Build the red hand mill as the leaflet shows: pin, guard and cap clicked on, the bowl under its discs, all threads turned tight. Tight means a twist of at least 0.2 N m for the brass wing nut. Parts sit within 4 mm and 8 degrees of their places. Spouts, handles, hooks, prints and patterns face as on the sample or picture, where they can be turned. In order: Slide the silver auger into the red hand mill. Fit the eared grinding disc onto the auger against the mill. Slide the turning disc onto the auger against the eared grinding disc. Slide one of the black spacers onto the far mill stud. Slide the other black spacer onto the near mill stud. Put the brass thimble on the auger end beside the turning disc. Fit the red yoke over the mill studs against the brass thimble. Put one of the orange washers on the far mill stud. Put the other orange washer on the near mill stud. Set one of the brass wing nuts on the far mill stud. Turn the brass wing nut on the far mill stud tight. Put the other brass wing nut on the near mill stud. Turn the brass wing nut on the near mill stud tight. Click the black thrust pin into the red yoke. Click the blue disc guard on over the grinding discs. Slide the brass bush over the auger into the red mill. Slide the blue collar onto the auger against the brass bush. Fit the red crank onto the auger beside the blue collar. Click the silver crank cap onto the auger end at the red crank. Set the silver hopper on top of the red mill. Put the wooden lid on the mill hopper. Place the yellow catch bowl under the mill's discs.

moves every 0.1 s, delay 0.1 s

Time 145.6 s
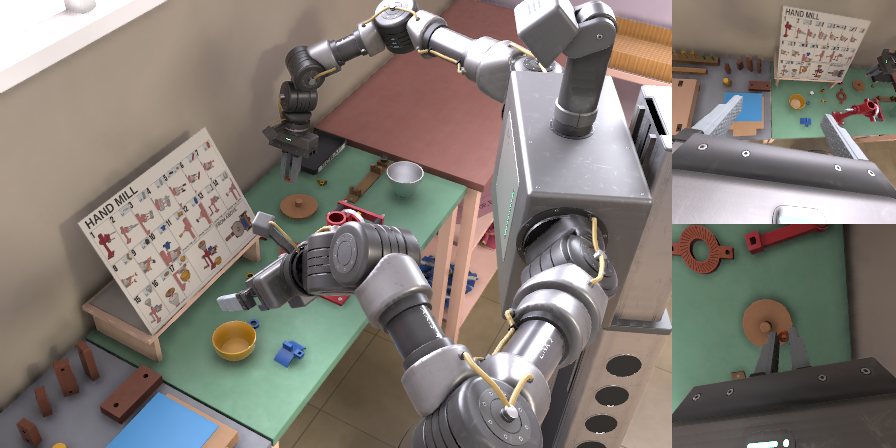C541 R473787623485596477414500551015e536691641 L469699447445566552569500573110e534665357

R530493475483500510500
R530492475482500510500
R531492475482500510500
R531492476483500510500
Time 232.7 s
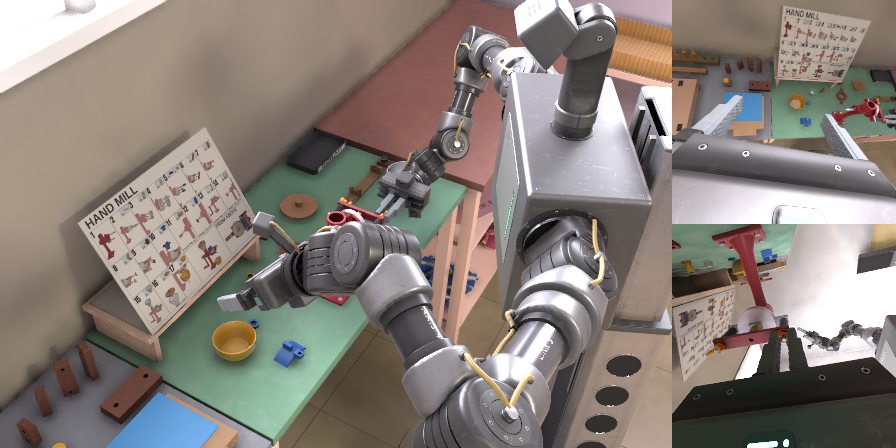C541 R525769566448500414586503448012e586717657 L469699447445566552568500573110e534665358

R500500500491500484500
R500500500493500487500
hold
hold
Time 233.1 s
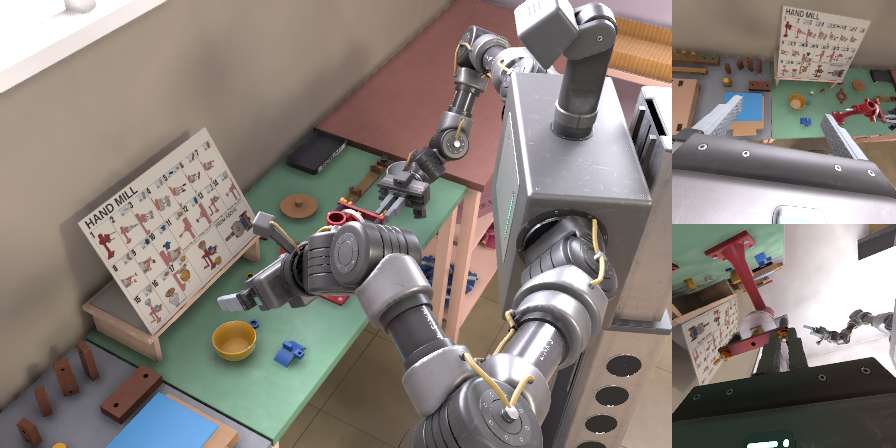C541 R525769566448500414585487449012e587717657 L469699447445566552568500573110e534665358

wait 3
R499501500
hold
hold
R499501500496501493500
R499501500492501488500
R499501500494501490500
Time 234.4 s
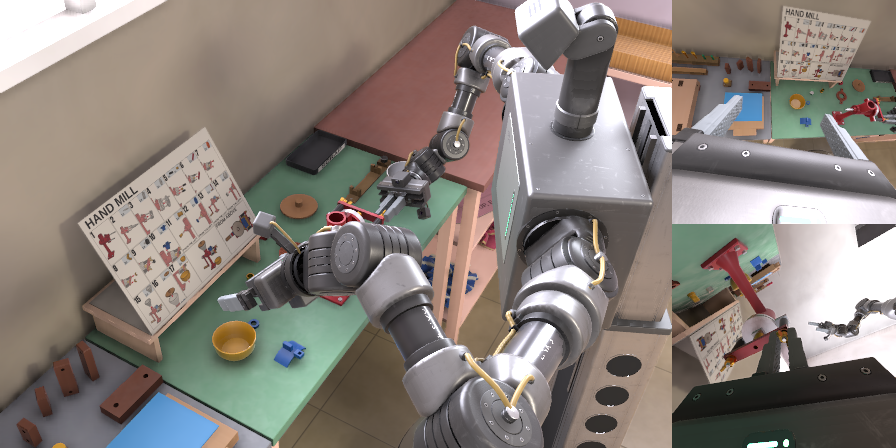C541 R525769566448500414583474450012e587717657 L469699447445565552568500573110e534665358

hold
hold
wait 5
R500500500500500500522
hold
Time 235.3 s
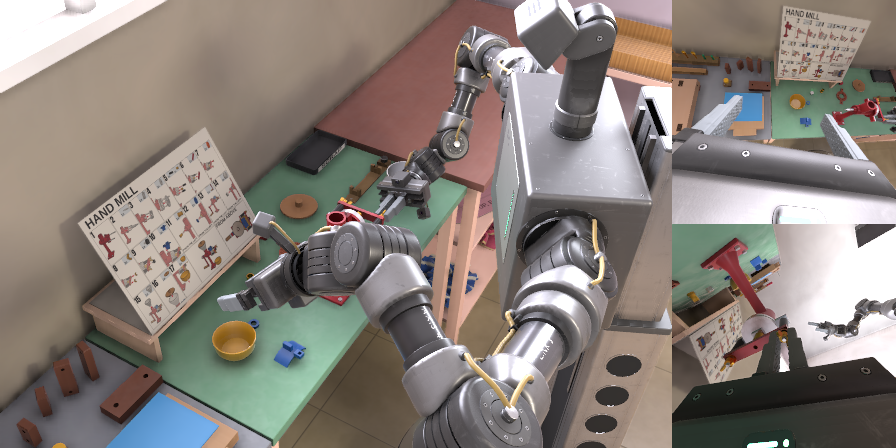C541 R525769566449500414583474450012e587717657 L469699447445566552568500573110e534665358

hold
hold
hold
hold
R505500510499501498503
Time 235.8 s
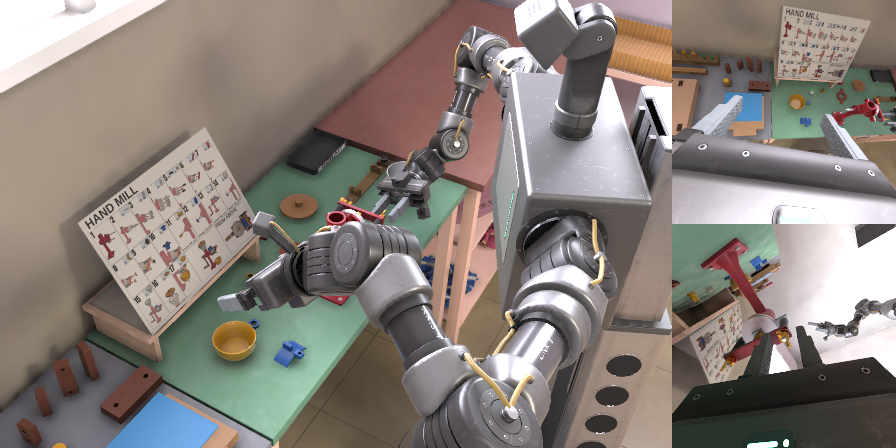C541 R525769566449500414583474450034e587717657 L469699447445566552568500573110e534665358

R510500519
R511498524501499499500
R507495524503496500500
R497490519505494501500
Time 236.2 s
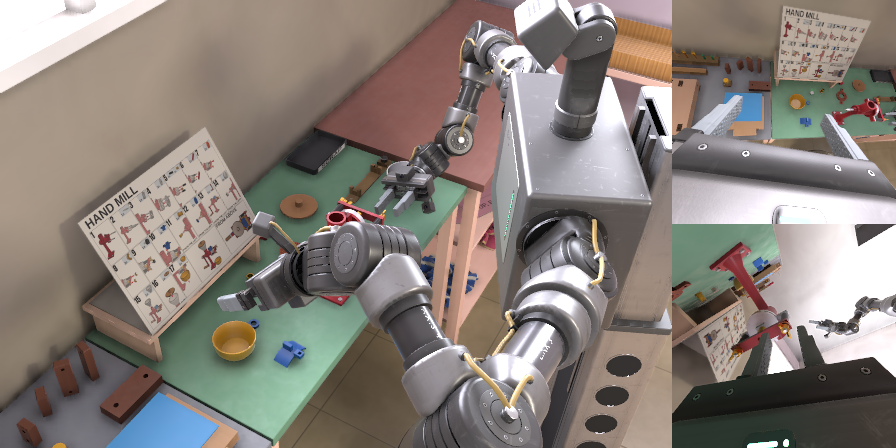C541 R529768574449501414583473451037e592710659 L469699447445566552568500573110e534665358

R487486513507492501500
R478482510509489501500
R473479510511487501500
R473479512512487501500
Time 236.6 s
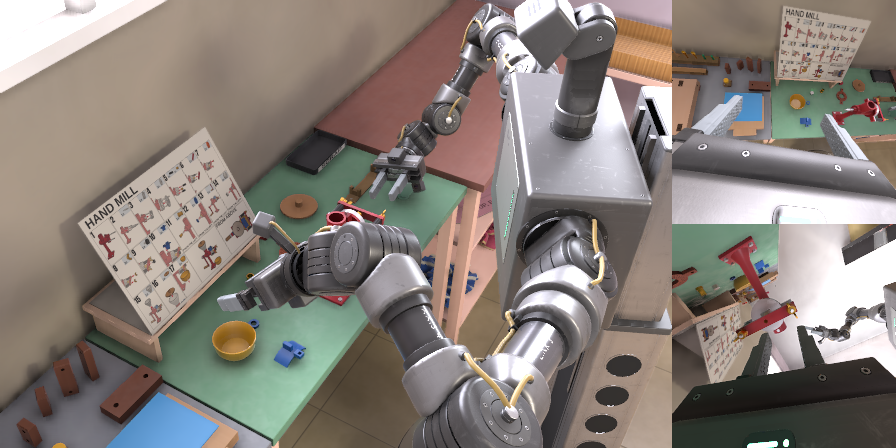C541 R524763579459509409588478458037e592704660 L469699447445566552568500573110e534665358

R476482515513488500500
R481488520515490498500
R487493524517492497500
R495500527518495496500
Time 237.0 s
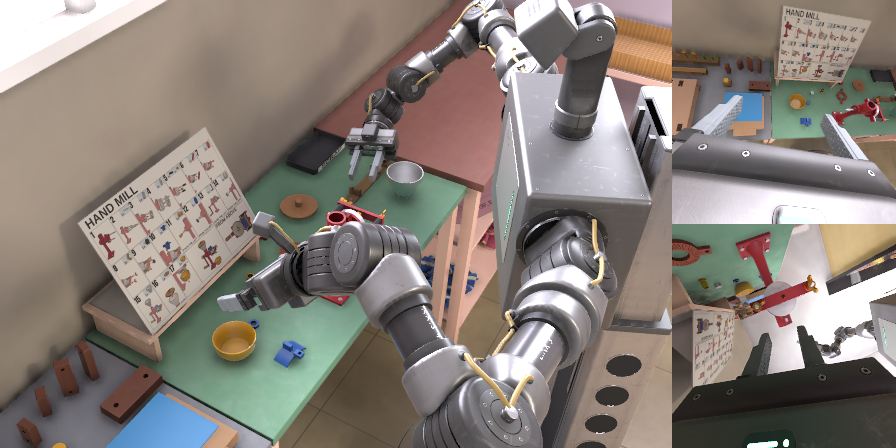C541 R513756586475527407594485470037e588699660 L469699447445566552568500573110e534665358

R501507530518498495500
R506512532518500494500
R509514532518501494500
R510515533518501494500
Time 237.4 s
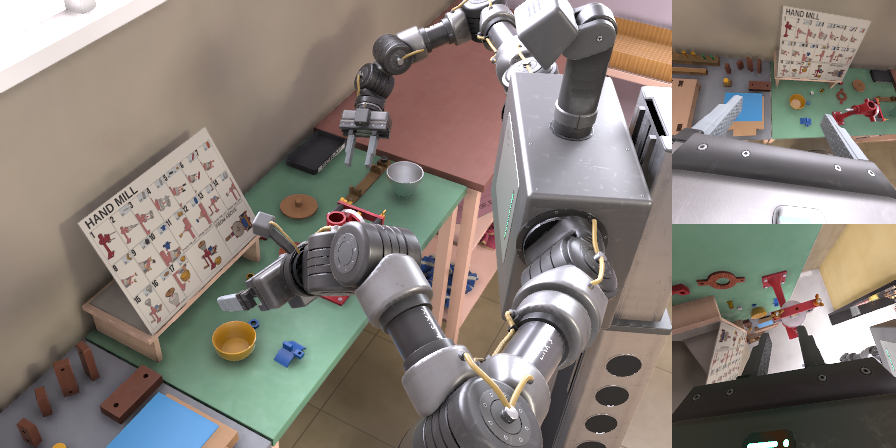C541 R513757599481551416594486470037e588695661 L469699447445566552568500573110e534665358

R511515533518501494500
R511514533518502494500
R510514533518502494500
R510514534518502494500
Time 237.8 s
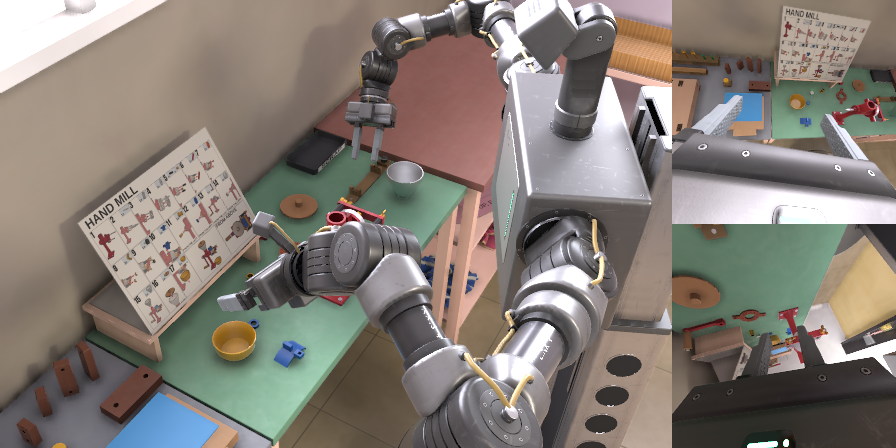C541 R517763613485573433592486464037e589693661 L469699447445566552568500573110e534665358

R510514534518501494500
R511514534518501493500
R510513534519502494500
R510513534519502494500
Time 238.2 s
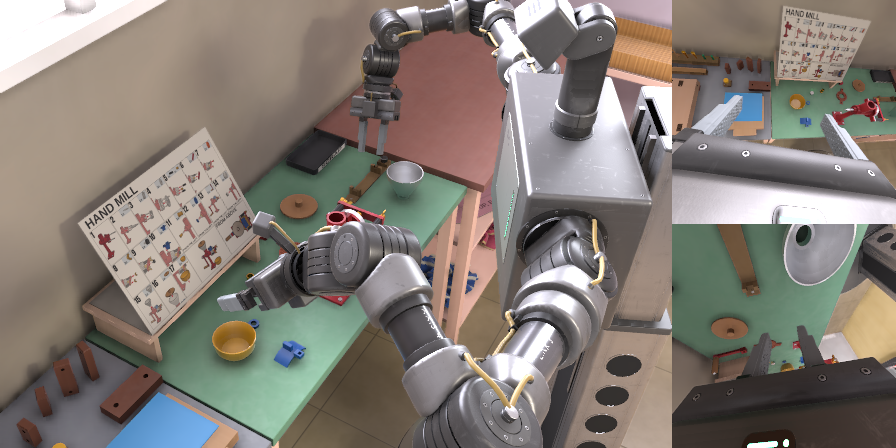C541 R522769628491588454590488459037e588692661 L469699447445566552568500573110e534665358

R511513534518502494500
R510512534518502494500
R511512535518502494500e493498500
R511511535518502494500
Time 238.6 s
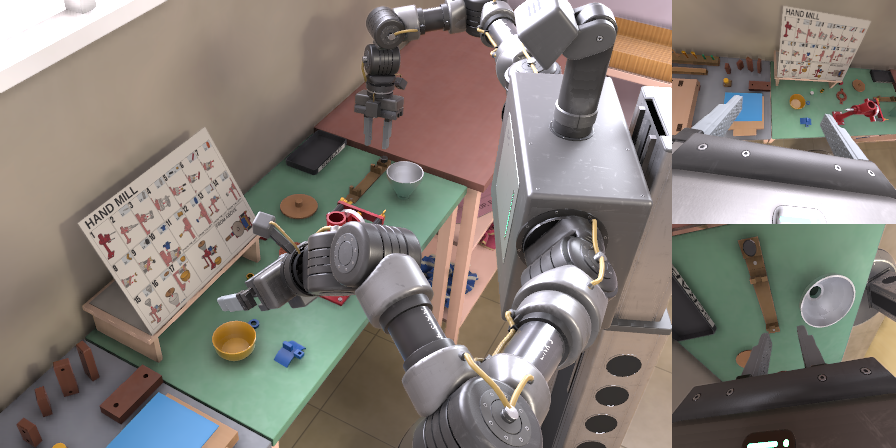C541 R526774642498598479588492454037e586693661 L469699447445566552568500573110e534665358

R510511534518502494500
R509510530516501495500
R508511527514501496500
R507515521511501497500
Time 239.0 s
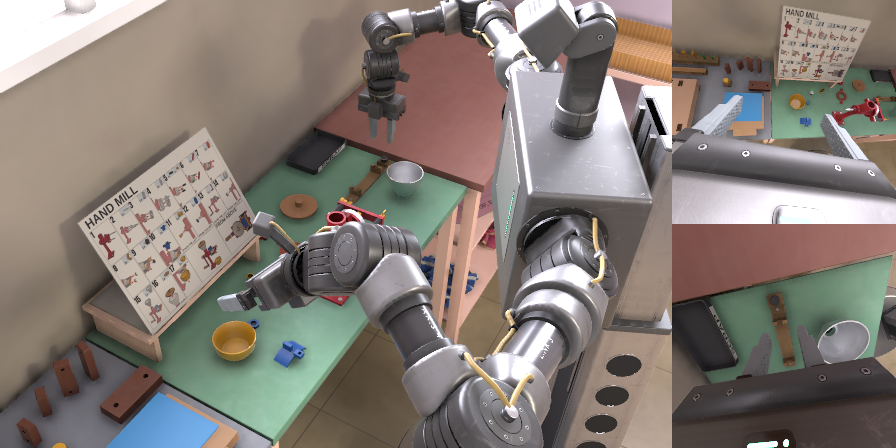C541 R531778657506600504587497450037e583693660 L469699447445566552568500573110e534665358

R505519515509501497500
R503519509
R501516503
R500509500501500500500
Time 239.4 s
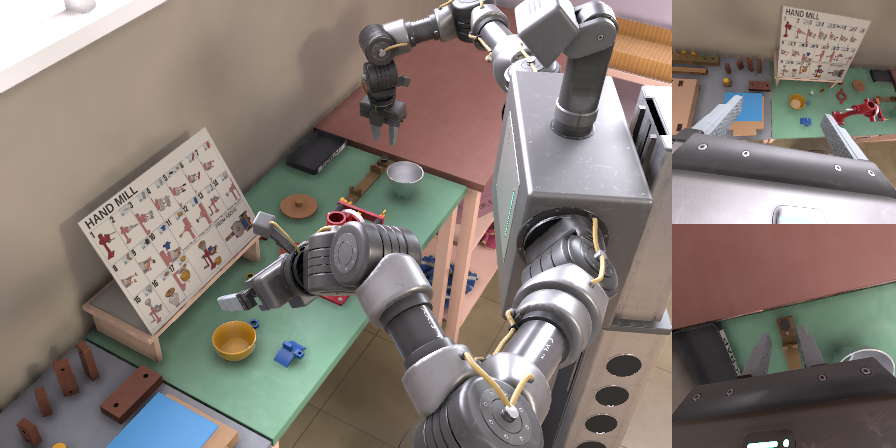C541 R533786664510598517586500449037e580696660 L469699447445566552568500573110e534665358

hold
hold
hold
hold
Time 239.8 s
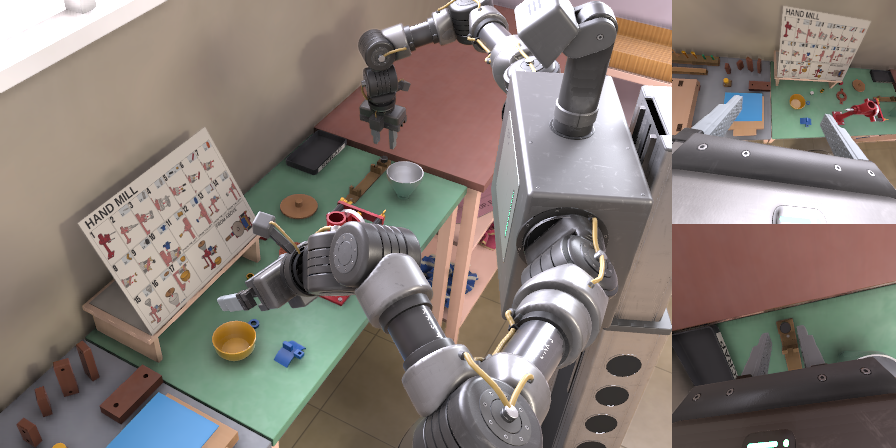C541 R533788664510598517586500449037e580696660 L469699447445566552568500573110e534665358

R500509500
R500518499
R500523499e494503499
R499522500e494503499
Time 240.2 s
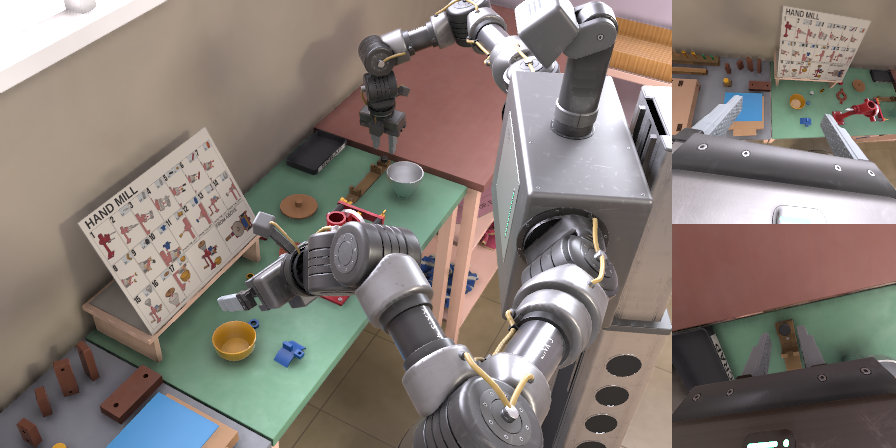C541 R533793663510598517586500449037e579698659 L469699447445566552568500573110e534665358

R499517500
R500513500
R501508500
hold
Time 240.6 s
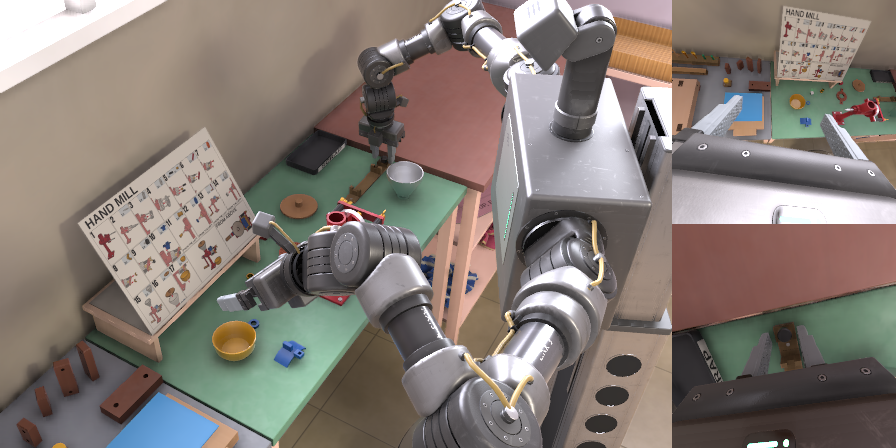C541 R533800664511598517586500449037e576699659 L469699447445566552568500573110e534665358

hold
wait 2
R500499500499500500471
hold
R500500500
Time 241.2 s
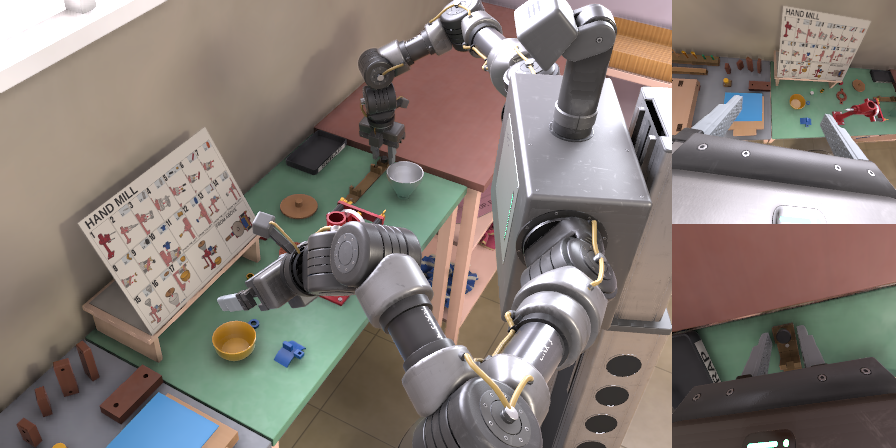C541 R533800663510598517586500449037e576700659 L469699447445566552568500573110e534665358

hold
hold
hold
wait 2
R500489500
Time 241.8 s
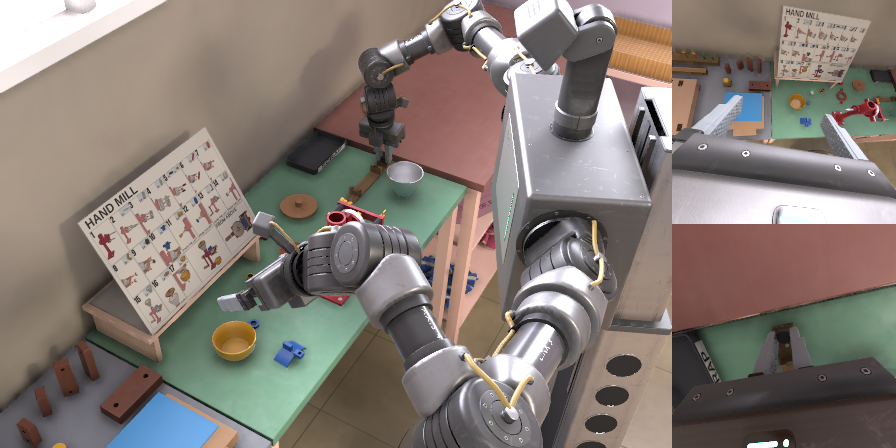C541 R533800663510598516586500449018e576700659 L469699447445566552568500573110e534665358

R499478499
R498469496498501501500
R497466491496502501500
R495471485493503502500
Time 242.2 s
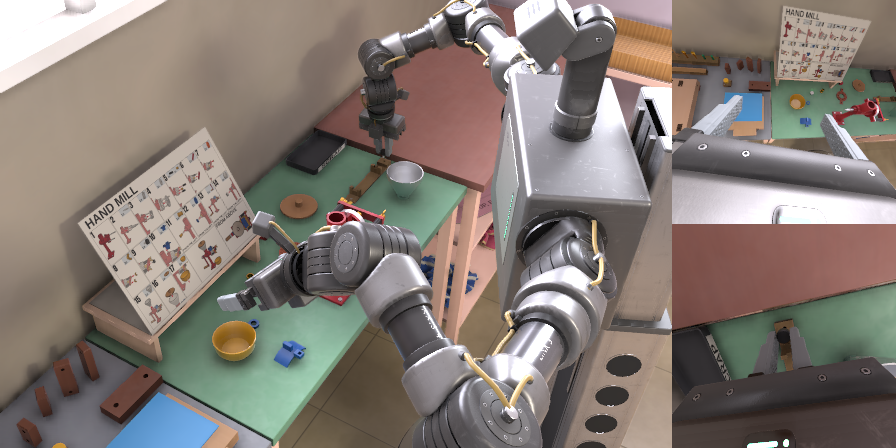C541 R532792663510598516586500448018e579697659 L469699447445566552568500573110e534665358

R493481479490503503500
R490487472487504503500
R488489467484505504500
R487490465483506505500
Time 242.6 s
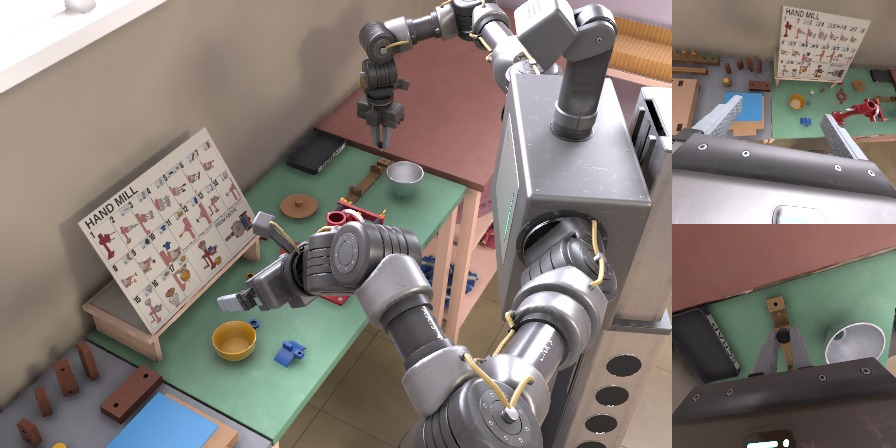C541 R529783654506600502583496445018e581694660 L469699447445566552568500573110e534665358

R487490465483506505500
R487489464482505505500
R486489464482505505500
R486489465483506505500
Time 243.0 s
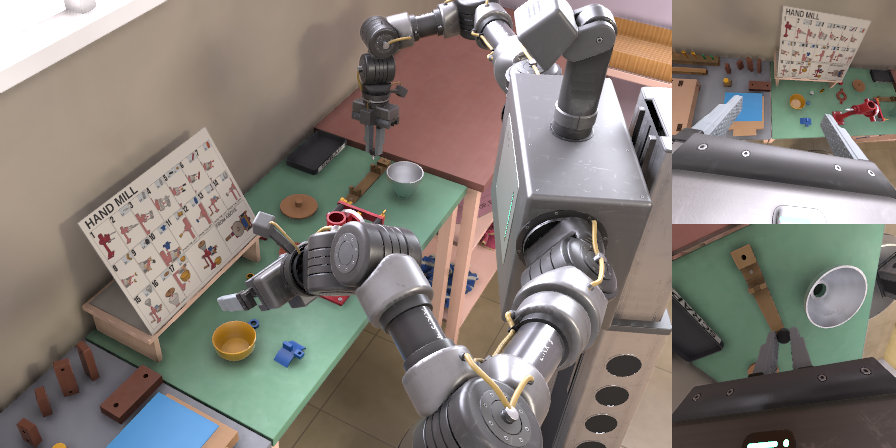C541 R524778639498597477579487440018e583694660 L469699447445566552568500573110e534665358

R486488465483506505500
R487488465482506505500
R487488465482506506500
R487488466483506506500
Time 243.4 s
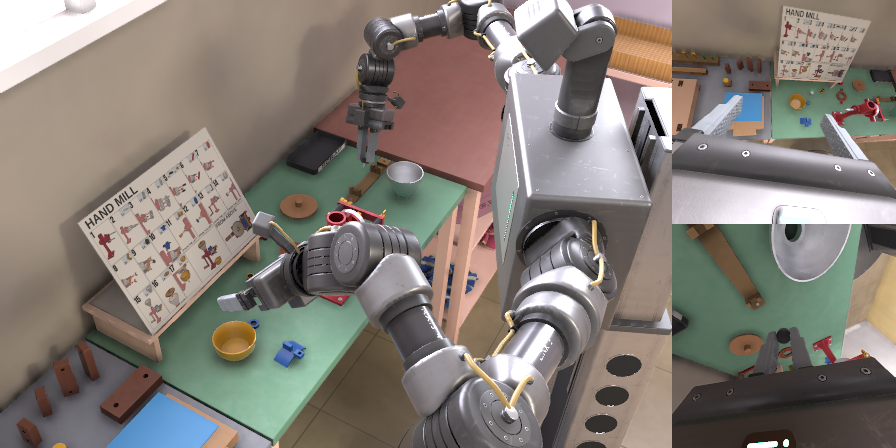C541 R518773624488588454575477438018e585694660 L469699447445566552568500573110e534665358

R487487466483505505500
R489489467483505505500
R492491468483505506500
R496494470482505506500
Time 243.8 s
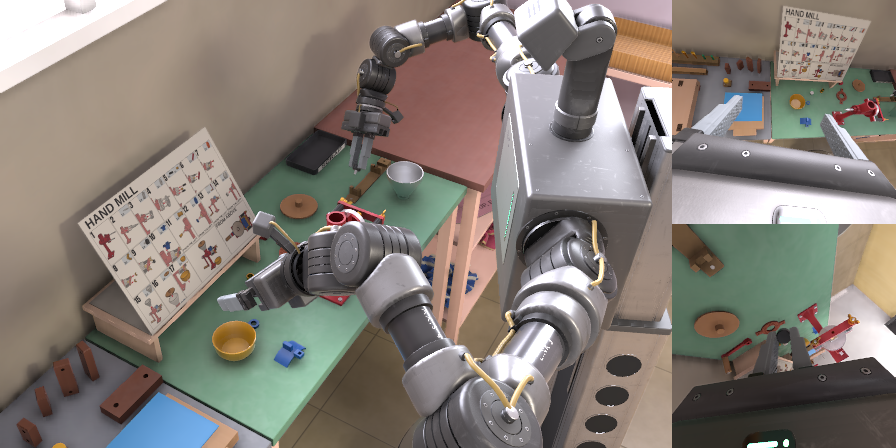C541 R512768609478573435572467439018e588695661 L469699447445566552568500573110e534665358

R501496472482505506500
R506499473482505506500
R510501475483504506500
R515504477483503506500
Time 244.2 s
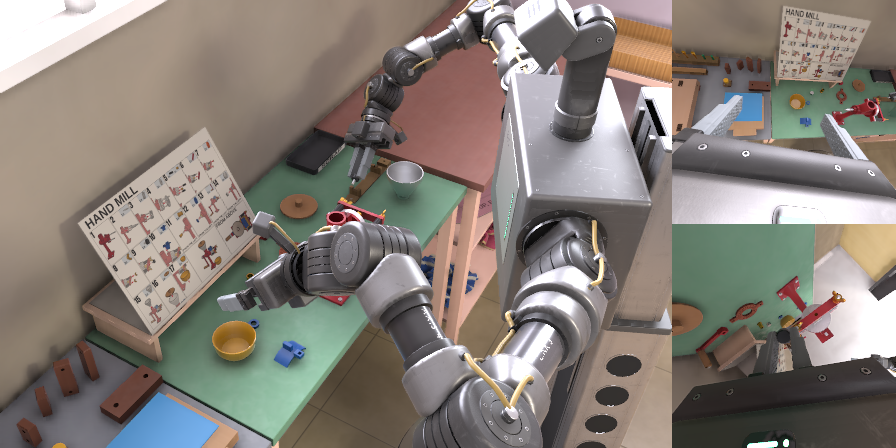C541 R512766597468552421571458444018e591697661 L469699447445566552568500573110e534665358

R517506479483503507500
R516505482485503506500
R512504483487503505500e494511498
R505503480490502504500
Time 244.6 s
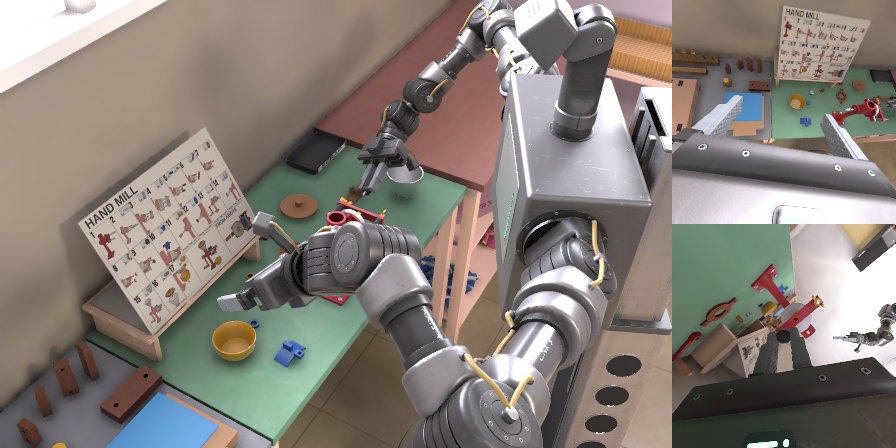C541 R519768588461529413573452451018e593701660 L469699447445566552568500573110e534665358

R498502477493501503500
R495502480
R494501485
R496500492
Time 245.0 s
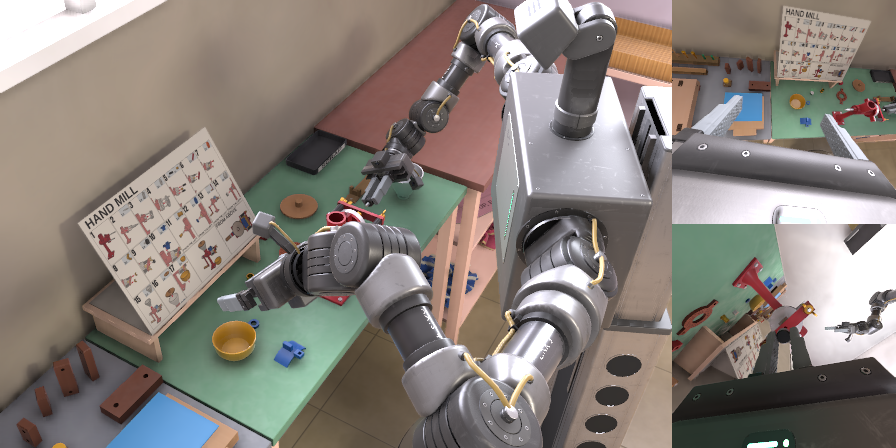C541 R518769578458517411574450455018e588707659 L469699447445566552568500573110e534665358

hold
hold
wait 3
R499500499
R499500497
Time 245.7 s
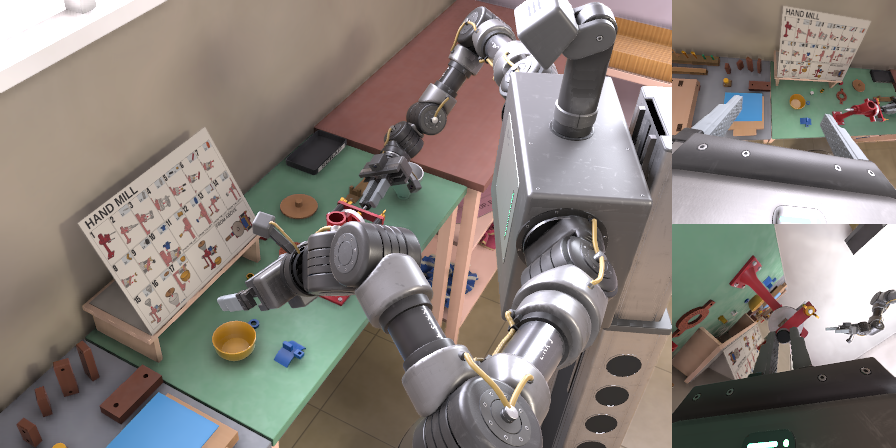C541 R518769577458517411574450455018e587707659 L469699447445566552568500573110e534665358

R499500497499501500500
R499500497
R498500497500500500500
R497499497
